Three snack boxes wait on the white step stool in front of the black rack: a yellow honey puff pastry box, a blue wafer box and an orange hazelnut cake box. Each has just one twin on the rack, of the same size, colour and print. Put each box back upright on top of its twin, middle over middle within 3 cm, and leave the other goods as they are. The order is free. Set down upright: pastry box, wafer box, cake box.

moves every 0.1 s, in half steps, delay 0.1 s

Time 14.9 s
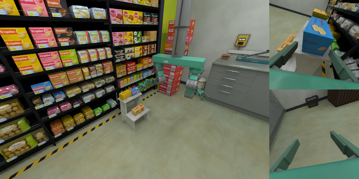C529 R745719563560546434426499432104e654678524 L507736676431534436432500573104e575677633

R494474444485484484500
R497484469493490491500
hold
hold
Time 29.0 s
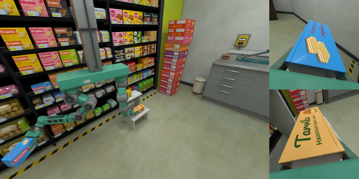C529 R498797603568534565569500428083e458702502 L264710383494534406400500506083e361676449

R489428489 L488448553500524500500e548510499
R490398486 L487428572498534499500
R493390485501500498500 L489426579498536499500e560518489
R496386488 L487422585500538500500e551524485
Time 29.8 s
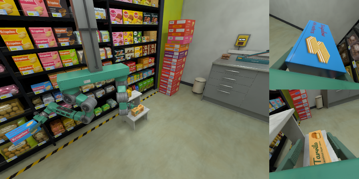C529 R496755598569534564568500427079e462689474 L259681415451534420415500553083e379682443

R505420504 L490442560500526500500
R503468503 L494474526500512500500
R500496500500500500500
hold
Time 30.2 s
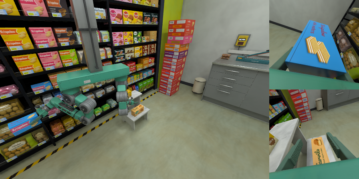C529 R496745599569534564568500427079e462687471 L257673422441535427422501563083e380681441

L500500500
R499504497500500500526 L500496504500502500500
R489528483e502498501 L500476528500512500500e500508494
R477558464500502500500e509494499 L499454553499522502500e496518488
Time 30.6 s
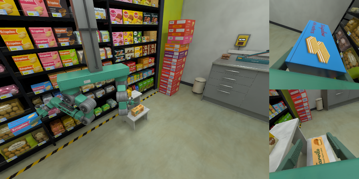C529 R496747598568534564568500427079e462686471 L257671425439535429424501565083e380682441

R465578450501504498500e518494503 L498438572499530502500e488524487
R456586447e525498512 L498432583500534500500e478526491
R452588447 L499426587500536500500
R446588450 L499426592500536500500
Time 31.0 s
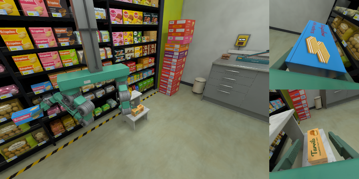C529 R487764587570534563567500426100e472687476 L257658441424535445441500581083e376686439

R443586453500498500500 L500426590499536502500
R443588453497496501500 L502426591499536502500
R442590456 L502426591500536500500
R447590469497496503500 L501428588500536500500
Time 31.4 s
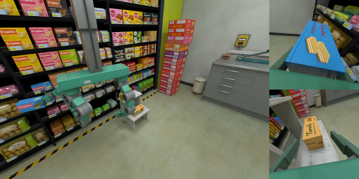C529 R476782577569533565569500427104e479693490 L258643460413534466464501593083e370684440

R481580506 L501438577501532503500
R523564541499498502500 L501454558501524503500
R547542550 L502474533500514500500
R548522544
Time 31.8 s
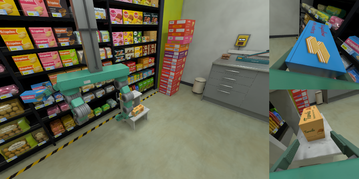C529 R477796582567534566570500428104e470699495 L258633472408534482481500598083e364683443

R530508528 L500498500
hold
L498498499
hold
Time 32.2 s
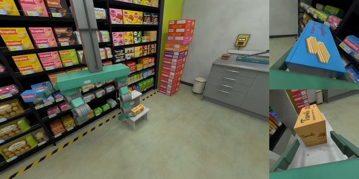C529 R481797586567534566570500429104e467699495 L258633472408534482481500598083e364682443

hold
R520500520
R539502538
R548502548
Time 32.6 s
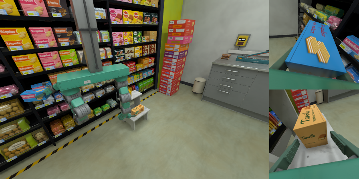C529 R485797589567534566570500429104e464700495 L258633472408534482481500598083e364682443

R547502550500500500474
R544500547
R539500538
R522500521
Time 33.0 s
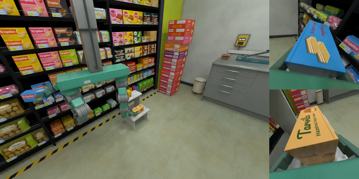C529 R494797599567534566570500429104e459701499 L258633472408534482481500598083e364682443

R506502507
hold
hold
R500500500
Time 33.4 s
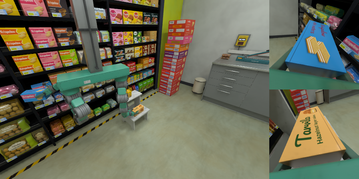C529 R495797600567534566570500429085e459701500 L258633472408534482481500598083e364682443

hold
hold
R496468488500502500500 L492476521499510502500
R498438471500506500500 L485452544500520500500
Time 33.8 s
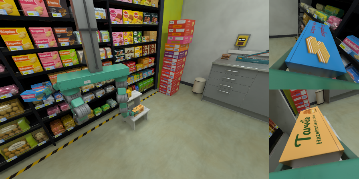C529 R495795599568534565569500428083e459701497 L258632474407534484484500599083e363682444

R524424454500518500500 L480434559500526500500
R558426443501530498500 L478432564501530503500
R580430441501534498500 L482440557501528503500
R585436440501534498500 L487452544499522502500e454486536
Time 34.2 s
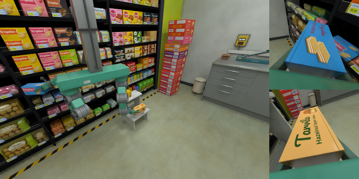C529 R505780588577536552556500417083e459695484 L253619486406534503503500600083e353677452

R573450444501530496500 L494472526499512502500
R556462455501524496500
R531478475
hold
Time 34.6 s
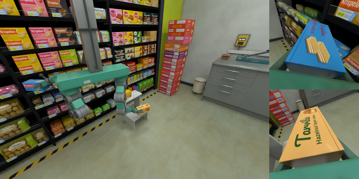C529 R516772578585535539542500409083e454692480 L253615489406534507508500600083e349676456

R503498499
hold
hold
B500504500
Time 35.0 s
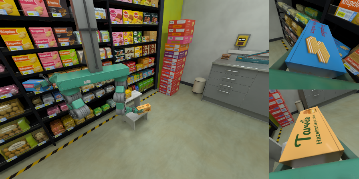C529 R517772578585535539542500409083e454692480 L253615489406534507508500600083e349676456

B502516500
B503531501
B504544501
R480506490500502500500 B505551501
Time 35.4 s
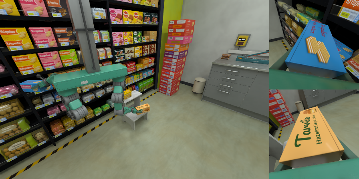C529 R507772574585534539542500409083e443692475 L243616484406534507508500600083e338676450

L493496495 B506553501
B505546501
B503534500
B502518500
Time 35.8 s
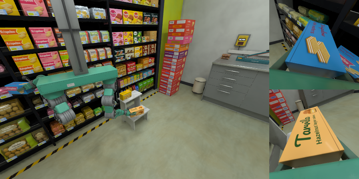C529 R485773564585535539541500409083e425692466 L222615474406534507508501600083e320676441

hold
hold
hold
hold
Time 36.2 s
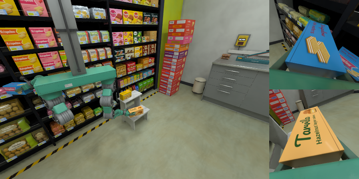C529 R487772565586534539541500409083e424692466 L223615474406534507508500600083e319676441

R493502495
hold
hold
hold
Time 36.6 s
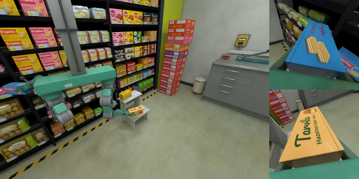C529 R486772564585535539541500409083e424692466 L223615474406534507508500600083e319676441

hold
hold
L510502519499512502500
L521504540499524502500
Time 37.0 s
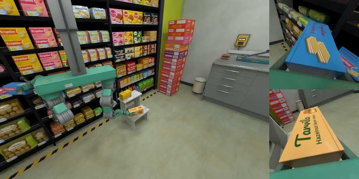C529 R486772564585535539541500409083e424692466 L223615475406534510511501599083e319677440

L531506554500532500500
L534506562500536500500
L533508564500538500500
L534508562500538500500
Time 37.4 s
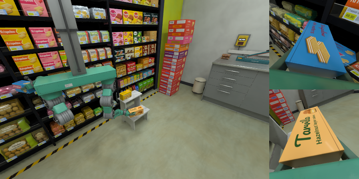C529 R486772564585534539541500409083e424692466 L230617487412534532535501594083e321679439

L537508561500540500500
L536508563500538500500
L527506570500538500500
L514506580500536500500
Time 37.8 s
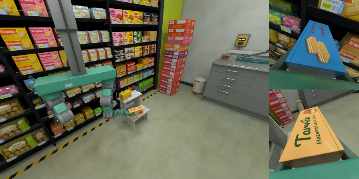C529 R486772564586534539541500409083e424692466 L237619501424534555559501581083e321680439

L490506588502530501500
L467504592502522501500
L448502587502514501500e456480537
L435500580
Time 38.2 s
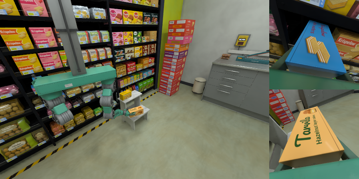C529 R486772564585535539541500409083e424691466 L232620519435534568572501569083e313678445

L431500574
L432502571
L440502561
L452504548
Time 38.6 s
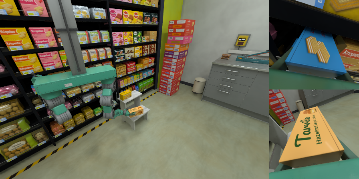C529 R486772564585535539541500409083e424691466 L218620534435534568573501569083e304674453

L470512529
L484520515
L494518504
L497512501500500500521
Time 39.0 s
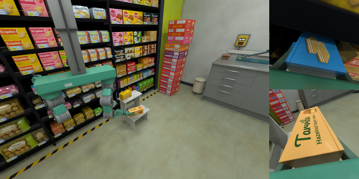C529 R486772564585535539541500409083e424691466 L214624538435534568572501569083e302674455

hold
hold
hold
hold
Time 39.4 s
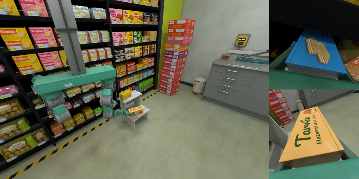C529 R486772564585535539541500409083e424691466 L213624538435534568572501569099e302674455

hold
hold
hold
R496464511 L525500473
R493426523 L553500445
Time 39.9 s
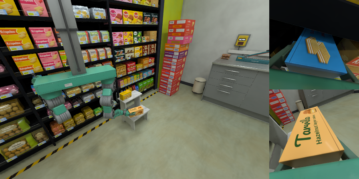C529 R486772564585535539541499409083e424691465 L214624538435534568572501569104e304675454

R495400530500498500500 L571500426
R495394530e502486473 L572510423500496500500
R492390533501496498500 L550542431499484497500e570532445
R489388534 L523578445497474497500
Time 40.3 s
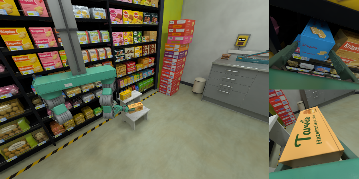C529 R484752570585535540543499409083e426686460 L228626523433533567571501571104e315682444

R489386534501496498500 L509600454499468497500
R490392532501496498500 L507612458499468497500
R490386532503496499500 L509612460499468497500
R489386530503496499500 L510612463498468499500
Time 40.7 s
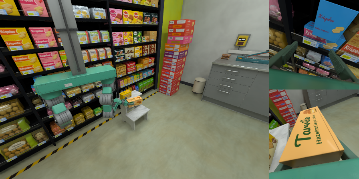C529 R481728577584535542545499411083e427682459 L230646513421535550553500585104e331688430

R489390530501494498500 L511608466500468500500
R487388529501494498500 L515610467500466500500
R487388527501494498500 L520608471500466500500
R487388527501494498500 L525608473500466500500
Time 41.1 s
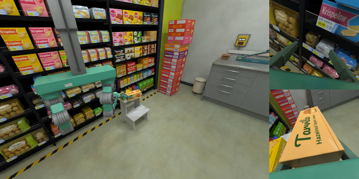C529 R479705583582535545549500413083e428679460 L233670506411536530532500595104e339691418

R487390527500494500500 L529606475499464502500
R486386527502494501500 L533604474499462502500
R486386527503492499500 L533586481501466503500
R486388527501492498500 L527562487501474503500
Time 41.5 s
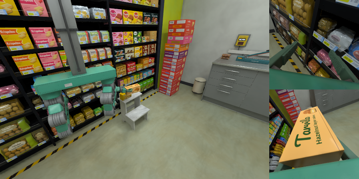C529 R476682588580535549553500415083e428679465 L239691500406535506507501600104e336692413

R484388524501492498500 L515534493499484502500
R484386524501492498500 L505512498500494500500
R484386524501492498500 L500502500
R483386523501490498500
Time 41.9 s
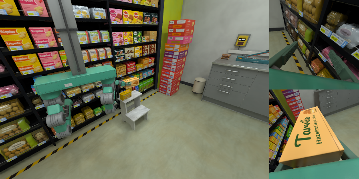C529 R473659593577535554558499418083e429678476 L242698499406533498498500600104e335693413

R483388521503490499500
R483388521503490499500
R483384523501490498500
R481386523501488498500
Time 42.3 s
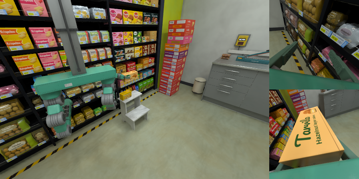C529 R469635598573535559563500422083e428674491 L242698499406534498498500600104e335693413

R481386521503488499500
R482386519502488501500
R482388519500488500500e487504681 Le500498500
R481386521501488498500e486486677
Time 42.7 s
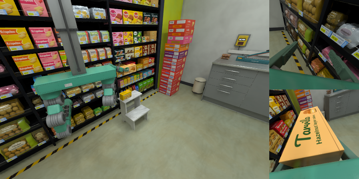C529 R465612602567535565569500428083e426669512 L242698499406534498498500600104e335693413

R477370526501486498500e485450670
R474340524503482499500e487406651 Le500500500
R474348524503482499500e490392621 Le500508500
R476352519505482498500e493386591 Le499508502
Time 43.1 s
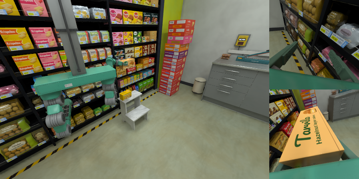C529 R461592606562536570575499434083e424657538 L242698499406534498498500600104e335693413

R477364515505484498500
R479382516503486499500
R480384514503486499500
R480384514503484499500
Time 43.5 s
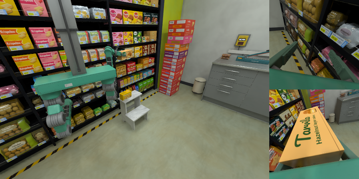C529 R457565610554536576582499443083e424633548 L242698499406534498498500600104e335693413

R480382514503484499500
R480382514503484499500
R480384514504484500500
R480384514504484500500
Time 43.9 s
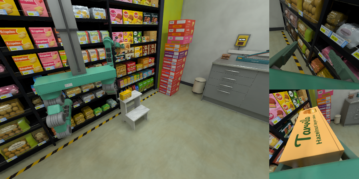C529 R452541613545536582588499452083e425610550 L242698499406534498498500600104e335693413

R481384512503484499500
R482386513503484497500
R485400511505486498500e507404471 Le500502500
R486418508504490500500
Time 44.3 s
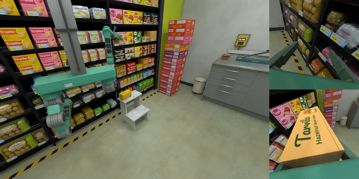C529 R448518616535536587593499463083e427587547 L242698499406534498498500600104e335693413

R490450503
R497482503
R500498504503498499500
hold
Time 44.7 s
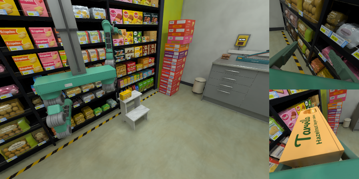C529 R447510616532535588594500466083e427581545 L242698499406534498498500600104e335693413

hold
hold
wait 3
R502498501
hold
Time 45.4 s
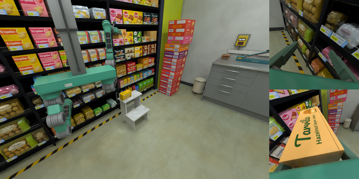C529 R447510617532534588594499466083e427581545 L242698499406534498498500600104e335693413

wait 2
B500499500
B500496501
B500492501
B500488502
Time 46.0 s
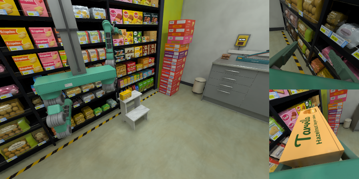C529 R448510617532534588594500467083e428581546 L243698499406533498498500600104e337693414

R501496503 B500485503
B500481503
R500498500 B500477504
L502500501 B500473505
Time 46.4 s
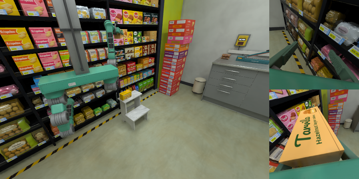C529 R453510622531534589594500467083e435581551 L249698502406534497497500600104e344693418

B500469505
B500466505
B500462506
B500459507
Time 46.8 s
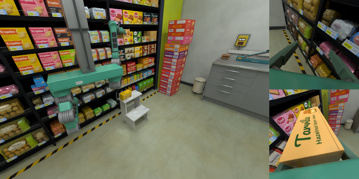C529 R462510631529534589595500469083e446581560 L260698507406534495495500600104e358693426

B500456508
B500453508
B500450508
B500447509
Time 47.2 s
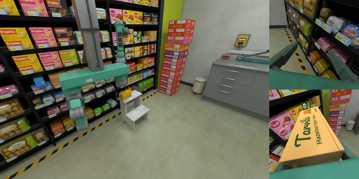C529 R475510643527534590596500471083e461581572 L276698515406534493493500600104e376693436

B500444510
B500441510
B500439510
B500437511
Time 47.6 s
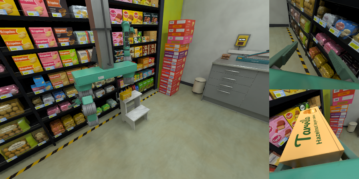C529 R491510660525534591597500474083e480581589 L296698526406534490490500599104e399693450

B500435511
B500433511
B500431512
B500430512
